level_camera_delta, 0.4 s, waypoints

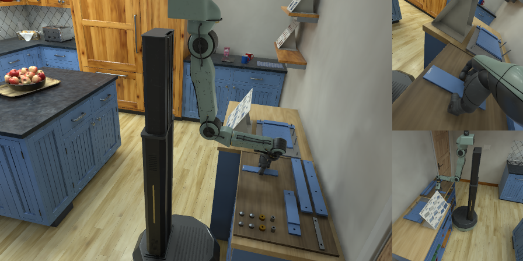R 410 898 1216, -16 99 -4, 21 8 97, 30, tips 22 22 129, 22 90 131, 8 52 89, -13 48 80. Base. Camera 912, 3 48 88, 100 -6 0

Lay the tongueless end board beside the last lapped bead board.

R500504500500500500497t500503499i500497499m500500499r500500500 B500500500
